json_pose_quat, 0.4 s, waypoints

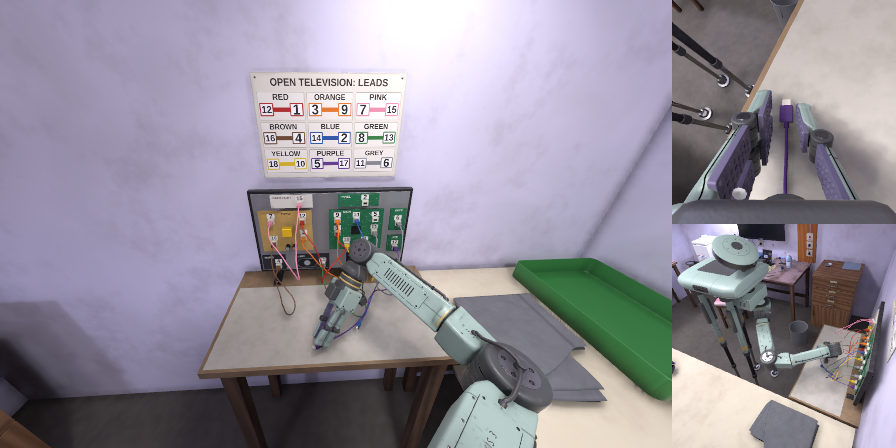R 645 12 33, -44 50 -74, 87 43 -22, 22. Base. Head -3 27. Camera 248 -5 565, 89 -5 -45, -5 -100 0
{"arm": {"position": [0.645, 0.012, 0.033], "rotation": [0.346, -0.524, -0.773, -0.091], "gripper": 0.022}, "base": [0.000, 0.000, 0.000], "head": [-0.054, 0.470]}

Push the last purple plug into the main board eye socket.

{"arm": {"position": [0.644, 0.013, 0.025], "rotation": [0.344, -0.525, -0.774, -0.091]}}
